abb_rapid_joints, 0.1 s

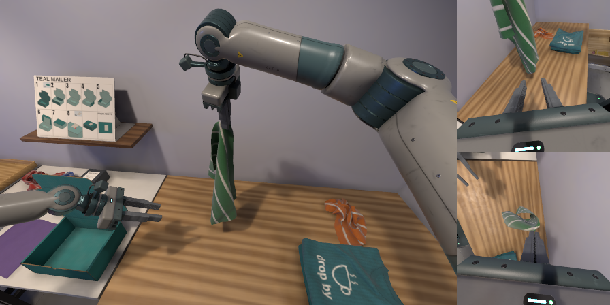R joints 106 3 -80 84 -97 99 6, 649 95 1409, 37 -1 -93, 89 -27 36, 2. L joints 94 85 -123 122 123 -22 -59, 490 320 1127, 39 -69 -61, -87 -49 0, 41. Torso joints 933. Base. Head 8 36. Camera 143 16 1674, 80 11 -59, 14 -99 0
T_ROB_R: MoveAbsJ [105.8,2.9,-79.6,83.8,-97.4,99.5,5.7], vmax, fine, tool0;
T_ROB_R: g_MoveTo 2.4;
T_ROB_L: MoveAbsJ [94.4,85.5,-123.2,121.8,122.6,-22.1,-59.4], vmax, fine, tool0;
T_ROB_L: g_MoveTo 40.7;
Set_torso [933.0];
Set_base [0.0,0.0,0.0];
Set_head [8.0,36.1];

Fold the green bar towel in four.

T_ROB_R: MoveAbsJ [105.5,4.2,-79.1,85.6,-97.4,100.0,14.2], vmax, fine, tool0;
T_ROB_R: g_MoveTo 1.3;
T_ROB_L: MoveAbsJ [93.0,84.9,-123.8,122.8,122.3,-18.5,-59.2], vmax, fine, tool0;
